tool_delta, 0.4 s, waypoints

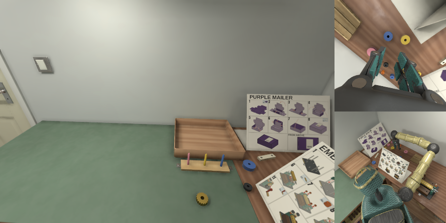R 701 399 289, 10 99 0, -46 5 89, 35. Base. Camera 598, 0 47 88, 100 0 0

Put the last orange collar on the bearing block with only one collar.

R492501506500500501500 B500500500
